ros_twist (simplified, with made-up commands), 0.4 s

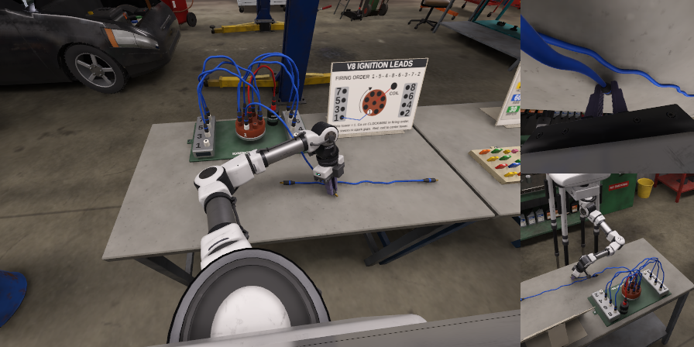R 601 -310 20, -35 -27 -90, 59 -80 1, 15. Base. Head -6 52. Camera 245 -8 608, 61 -6 -79, -11 -99 0

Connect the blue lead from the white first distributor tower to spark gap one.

twist: {linear: {x: 0.028, y: 0.065, z: 0.090}, angular: {x: -0.03, y: -0.24, z: -0.22}}
gripper: {position: 0.000}
cmd_vel: {linear: {x: 0.000, y: 0.000}, angular: {z: 0.000}}
head: {pan: 0.00, tilt: 0.00}
